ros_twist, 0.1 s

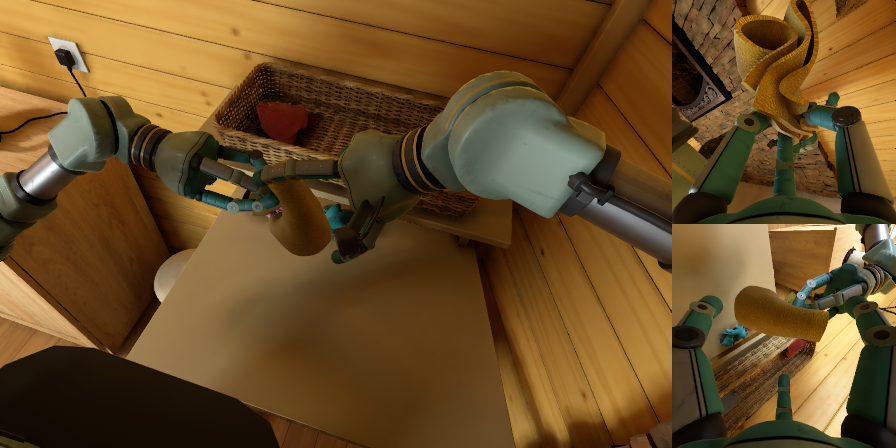R 430 -86 514, 19 64 -74, 55 55 62, 140, tips 0 -78 146, 67 39 146, -67 39 147. L 440 -12 476, 0 -98 -17, 100 0 0, 3, tips 0 20 146, 5 -1 148, -5 -1 148. Base. Camera 118 -174 874, 60 13 -79, 29 -95 7

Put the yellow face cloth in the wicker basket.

right_twist: {linear: {x: 0.000, y: 0.000, z: 0.000}, angular: {x: 0.00, y: 0.00, z: 0.00}}
right_gripper: {position: 0.141}
right_thumb: {thumb_x: 0.000, thumb_y: 0.000, thumb_z: 0.000}
right_index: {index_x: 0.000, index_y: 0.000, index_z: 0.000}
right_middle: {middle_x: 0.000, middle_y: 0.000, middle_z: 0.000}
left_twist: {linear: {x: 0.005, y: 0.033, z: -0.010}, angular: {x: 0.00, y: 0.00, z: 0.00}}
left_gripper: {position: 0.052}
left_thumb: {thumb_x: 0.000, thumb_y: 0.000, thumb_z: 0.000}
left_index: {index_x: 0.000, index_y: 0.000, index_z: 0.000}
left_middle: {middle_x: 0.000, middle_y: 0.000, middle_z: 0.000}
cmd_vel: {linear: {x: 0.000, y: 0.000}, angular: {z: 0.00}}
